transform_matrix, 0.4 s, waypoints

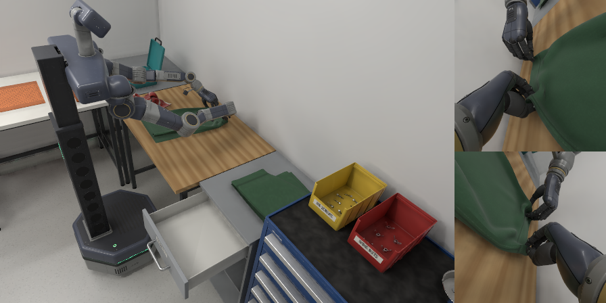R 712 -91 835, 41 12 -90, 11 98 18, 0, tips 15 49 120, 22 59 126, 5 49 122, -13 50 122, -28 52 109. L 699 55 823, 24 -8 -97, -42 89 -18, 13, tips 15 -32 125, 21 -59 125, 4 -60 125, -12 -61 122, -28 -63 110. Base. Camera -215 -1338 1857, 47 61 -63, 83 -56 8
right matrix: -0.904 0.107 0.414 0.712 0.169 0.979 0.117 -0.091 -0.393 0.176 -0.903 0.835; gripper: 0.000; thumb: 0.015 0.049 0.120; index: 0.022 0.059 0.126; middle: 0.005 0.049 0.122; ring: -0.013 0.050 0.122; little: -0.028 0.052 0.109
left matrix: -0.875 -0.423 0.237 0.699 -0.451 0.889 -0.079 0.055 -0.177 -0.176 -0.968 0.823; gripper: 0.013; thumb: 0.015 -0.032 0.125; index: 0.021 -0.059 0.125; middle: 0.004 -0.060 0.125; ring: -0.012 -0.061 0.122; little: -0.028 -0.063 0.110
base: 0.000 0.000 0.000

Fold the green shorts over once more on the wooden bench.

right thumb: 0.021 0.076 0.103; index: 0.019 0.032 0.114; middle: 0.005 0.046 0.120
left matrix: -0.875 -0.423 0.237 0.697 -0.451 0.889 -0.079 0.057 -0.177 -0.176 -0.968 0.825; gripper: 0.024; thumb: 0.015 -0.026 0.124; index: 0.021 -0.067 0.125; middle: 0.004 -0.067 0.125; ring: -0.012 -0.068 0.122; little: -0.028 -0.070 0.110
